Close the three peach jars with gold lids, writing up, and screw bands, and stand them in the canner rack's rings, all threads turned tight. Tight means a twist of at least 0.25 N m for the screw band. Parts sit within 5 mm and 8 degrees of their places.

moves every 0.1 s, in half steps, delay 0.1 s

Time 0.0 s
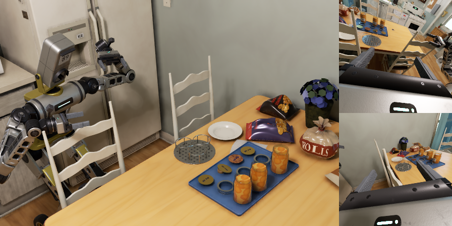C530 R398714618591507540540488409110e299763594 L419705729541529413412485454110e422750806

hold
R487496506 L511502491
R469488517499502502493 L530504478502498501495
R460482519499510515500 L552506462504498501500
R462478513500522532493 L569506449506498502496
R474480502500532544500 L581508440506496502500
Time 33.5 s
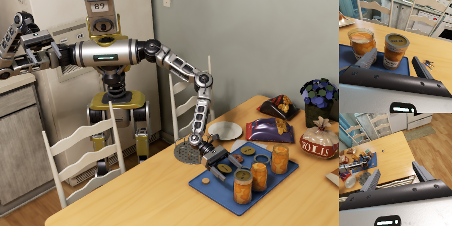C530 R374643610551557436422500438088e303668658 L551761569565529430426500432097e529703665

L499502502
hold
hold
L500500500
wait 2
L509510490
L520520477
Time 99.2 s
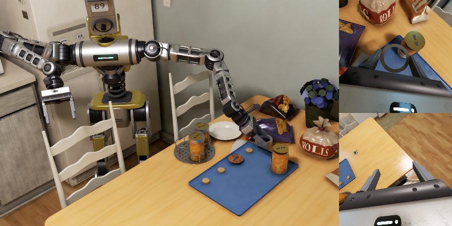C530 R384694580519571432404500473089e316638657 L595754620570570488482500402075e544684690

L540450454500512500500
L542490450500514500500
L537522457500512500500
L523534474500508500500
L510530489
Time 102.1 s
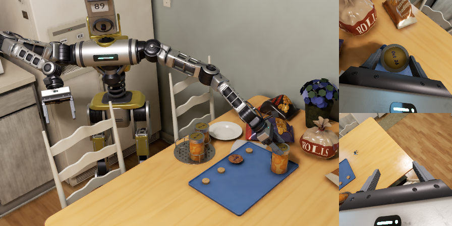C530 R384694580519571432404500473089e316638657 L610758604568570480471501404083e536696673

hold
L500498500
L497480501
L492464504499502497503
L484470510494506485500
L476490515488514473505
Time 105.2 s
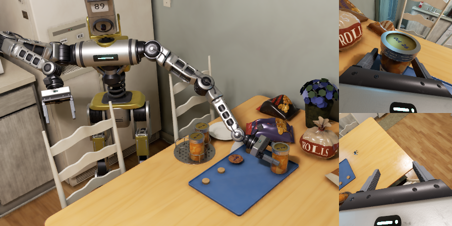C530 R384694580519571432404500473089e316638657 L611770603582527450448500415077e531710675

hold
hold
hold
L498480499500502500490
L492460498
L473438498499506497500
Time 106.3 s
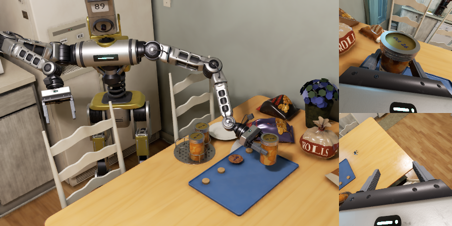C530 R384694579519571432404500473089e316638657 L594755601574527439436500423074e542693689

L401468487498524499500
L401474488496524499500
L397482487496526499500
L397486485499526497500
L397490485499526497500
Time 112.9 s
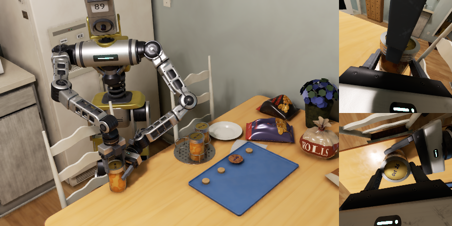C530 R427761589500600500572500570075e373687633 L425771587449526418415500553074e509728667

R500500500500562500500
R500500500500586500500
R500502500500600500500
R500502500500606500500
R500502500500608500500
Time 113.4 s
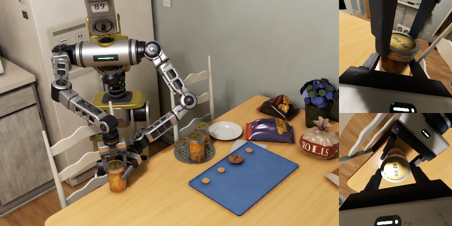C530 R427761589500600500598500518075e373687633 L425771587449526418415500553074e509728667

R498502499500610500500
R498502499500610500500
R498502499500608500500
R498502499499608502500
R498502499499608502500
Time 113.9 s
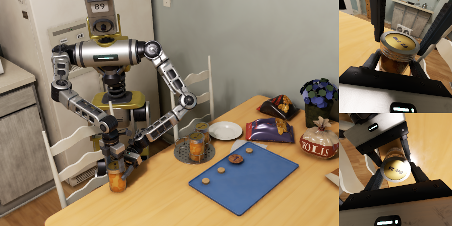C530 R427761589500600500568500426075e373687633 L425771587449526418415500553074e509728667

R498502499500610500500
R498502499500610500500
R498502499499608502500
R500502500499608502500
R498502499500608500500
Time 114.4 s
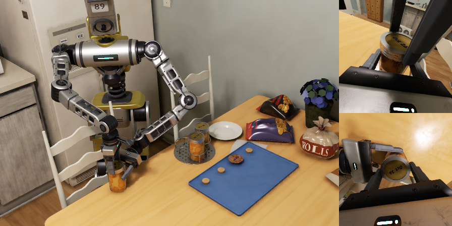C530 R427761589500600500473500404075e373687633 L425771587449526418415500553074e509728667

R498502499500608500500
R499502502500610500500
R499502502500610500500
R500502500500608500500
R500502500500608500500
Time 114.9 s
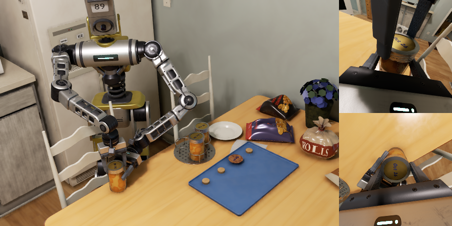C530 R427761589500600500404500472075e373687633 L425771587449526418415500553074e509728667

R500502500500608500500
R500502500500608500500
R500502500500608500500
R500502500500608500500
R500502500500610500500
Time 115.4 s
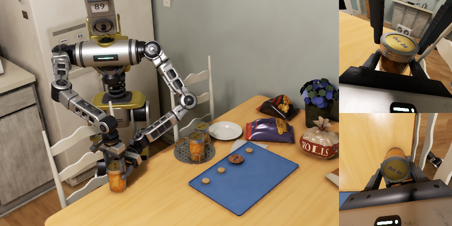C530 R427762589500600500425500566075e373687633 L425771587449526418415500553074e509728667

R500502500500610500500
R500502500500606500500
R500500500500592500500
R500500500500576500500
R500500500500556500500
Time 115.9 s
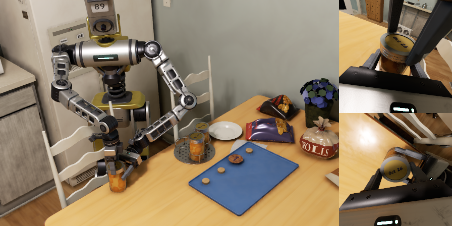C530 R427762589500600500512500599075e373687633 L425771587449526418415500553074e509728667

R500500500500542500500
R500500500500526500500
hold
hold
R500500500500504500490 L503502499500496500516
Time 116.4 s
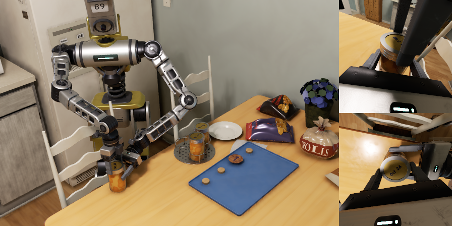C530 R427762589500600500541500591075e373687633 L425771587448526419416500554074e510727667

hold
hold
hold
L501500504
L510498520
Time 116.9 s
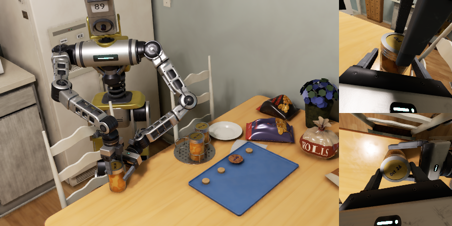C530 R427762589500600500543500590075e373687633 L425771587449526418415500553090e509728667

L524496537
R500500500 L534496551
R500498500500498500500 L539492555
R500490500500496500500 L548486554503496499500
R500480500500492500500 L557480544504492499500
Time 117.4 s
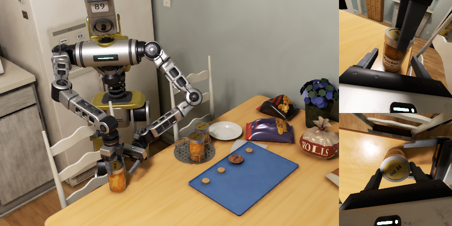C530 R427762589500600500542500591075e373687633 L432770597449526418415500553090e517725674

R501468503498486499500 L572468519509486499500e551450519
R500462506498480499500 L584458494513480498500e551438506
R498460508500464500500 L590452475515476499500e546436500
R497454510500446500500 L591454467515474499500
R499448515500424500500 L592450463516474497500
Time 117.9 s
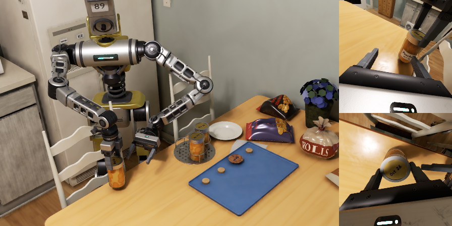C530 R427755591500600500525500597075e370683632 L452761600462535414408497539090e531712679

R499450516500408500500 L592450465516474497500
R496452520500404500500 L591450467518474497500
R495452522500406500500 L591452467518474497500
R497450522500412500500 L593452467515474499500
R497452522500418500500 L593452467515472499500
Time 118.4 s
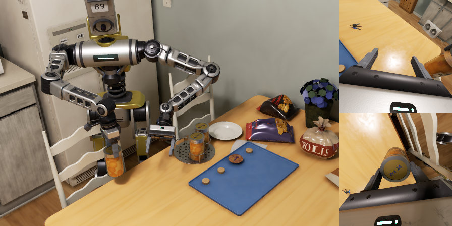C530 R426743595500600500447500585075e364675631 L477747591484549415401495516090e539695680

R497452522500426500500 L592450469518472497500
R495454522500434500500 L592450469518474497500
R496458520500440500500 L590450469518474497500
R496462518500444500500 L590452471518474497500
R497466516500446500500 L583456472515476499500
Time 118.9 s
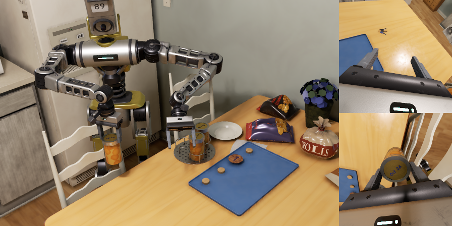C530 R425732601500600500406500533075e359669631 L502734582506562422401497490090e542685681

R498468514500448500500 L573462478513478498500
R498472512500448500500 L554470482511484499500
R499476510500450500500 L535480488507490498500
R499480508500460500500 L518490495503494499500
R500482506500474500500
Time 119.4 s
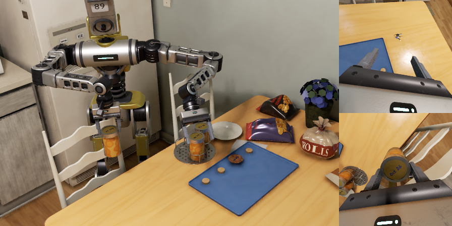C530 R424725604500600500401500484075e357666631 L519725576519570432404500474090e541683678

R498488506500486500500
hold
hold
hold
hold
B500500501
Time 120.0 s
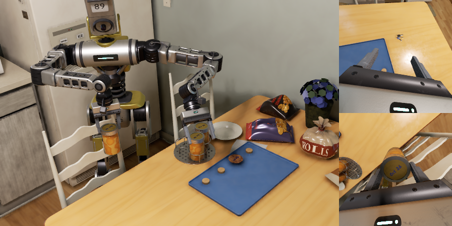C530 R424723605500600500404500471075e356666631 L520724576520571432404500472090e541683678

hold
B500500502
B500500503
B500500504
B500500505
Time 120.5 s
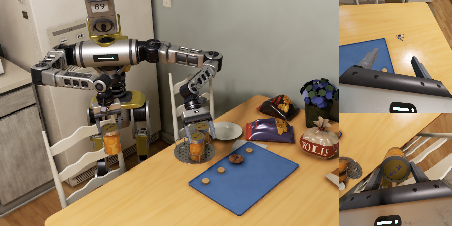C530 R425723605500600500404500471075e357666631 L521724577520571432404500472090e542683679

B500500505
B500500506
B500500506
B500500507
B500500507
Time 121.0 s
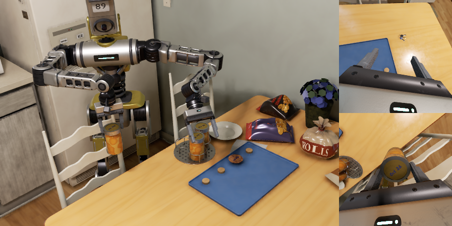C530 R427723606500600500405500469075e359666630 L524724579522571433405500470090e542683682

B500500508
B500500508
B500500508
B500500508
B500500509
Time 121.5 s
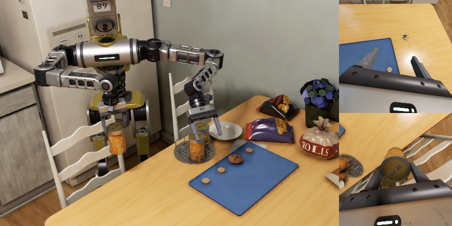C530 R430723606500600500406500466075e361666628 L528724583524570433406500467090e543683685

B500500509
B500500509
B500500509
B500500509
B500500508
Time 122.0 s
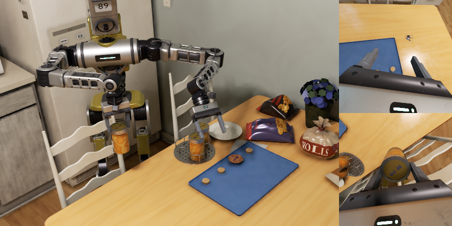C530 R434723607500600500407500463075e364666626 L533724586526570434407500464090e544683690

B500500508
B500500508
B500500508
B500500507
B500500507
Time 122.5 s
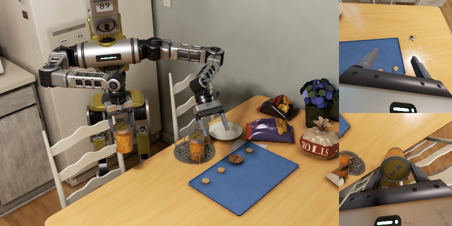C530 R437723607500600500408500460075e367666625 L536724590528570435408500461090e545683694

B500500506
B500500506
B500500505
B500500504
B500500503
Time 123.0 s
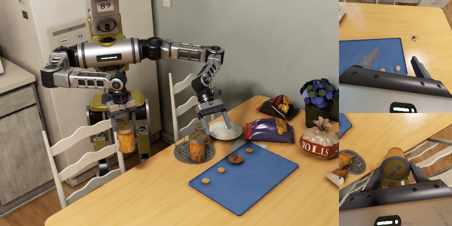C530 R440723608500600500409500458075e369666624 L539724593529570435409500459090e546683697

B500500503
hold
B500500501
hold
B500500502
B500500504
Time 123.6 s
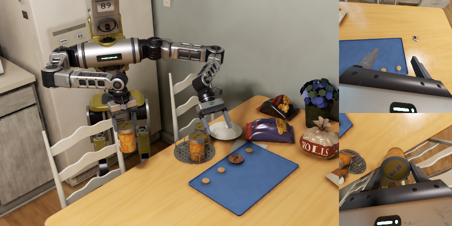C530 R441723608500600500410500457075e370666623 L540724594530570436409500458090e546683698

B500500506
B500500508
B500500511
B500500513
B500500515
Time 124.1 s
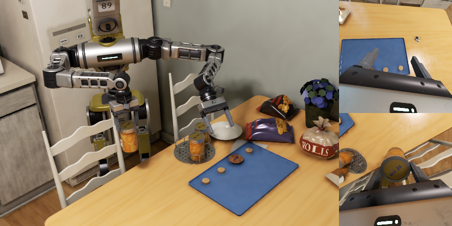C530 R443723608500600500411500455075e373666622 L543724597532571437410500456090e546683701

B500500516
B500500517
B500500517
B500500516
B500500515
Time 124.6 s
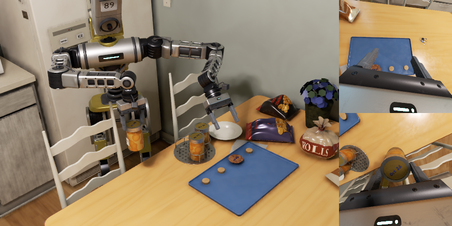C530 R450723610500600500414500450075e378666620 L550724605535570439413500450090e547683709

B500500515
B500500514
B500500512
B500500509
B500500507
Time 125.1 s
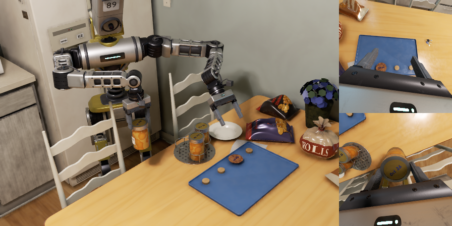C530 R456723612500600500417500445075e384666618 L556724612539570441416500446090e547683716

B500500504
hold
B500500502
B500500504
B500500506
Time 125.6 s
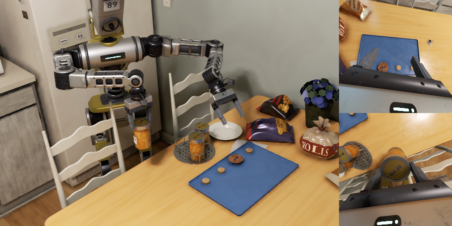C530 R457723613500600500417500444075e385666617 L558724614540571441417500445090e547683718

B500500509
B500500511
B500500513
B500500515
B500500516
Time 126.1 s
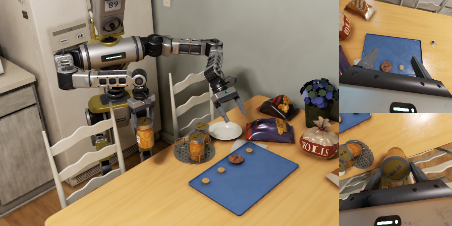C530 R461723614500600500419500441075e389666616 L561724619542570443419500442090e547683723

B500500516
B500500517
B500500517
B500500516
B500500514
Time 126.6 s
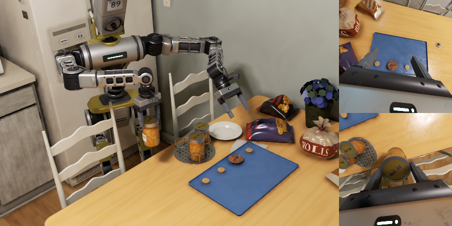C530 R467723617500600500423500436075e395666615 L567724629545570445423500437090e546683731

B500500513
B500500512
B500500509
B500500506
B500500504
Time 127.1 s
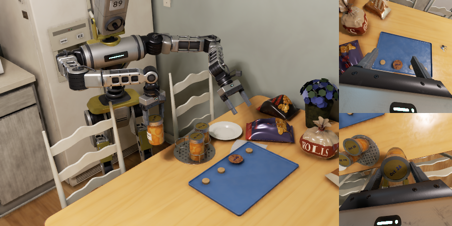C530 R472723620500600500426500432075e400666614 L571724636548570447426500433090e546683737

hold
B500500502
B500500504
B500500507
B500500509
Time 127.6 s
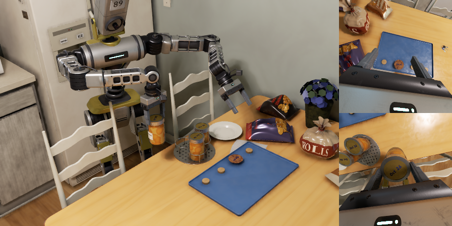C530 R473723621500600500427500431075e401666614 L572724638548571448427500432090e545683739

B500500511
B500500513
B500500515
B500500516
B500500517
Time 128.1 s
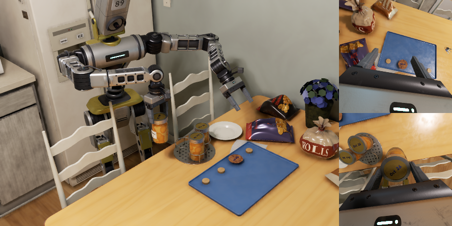C530 R477723623500600500430500428075e406666613 L575724645551570450430500429090e544683744

B500500517
B500500517
B500500516
B500500514
B500500513
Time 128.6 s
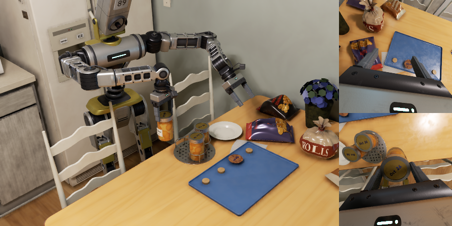C530 R483723627500600500435500424075e412666613 L579724655554570454434500425090e542683752

B500500511
B500500509
B500500506
B500500503
B500500502
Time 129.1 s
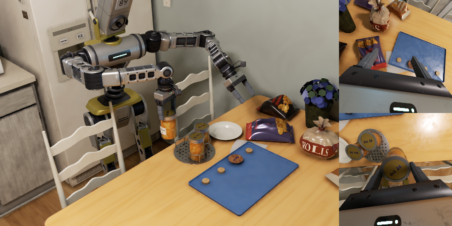C530 R486723630500600500438500422075e416666612 L582724661555570456437500422090e541683757

B500500502
B500500504
B500500507
B500500510
B500500512
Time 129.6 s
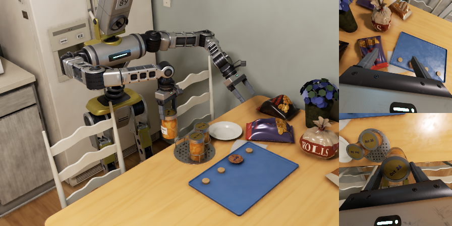C530 R487723631500600500439500421075e418666612 L582724663556571456438500421090e540683759

B500500514
B500500515
B500500516
B500500517
B500500517
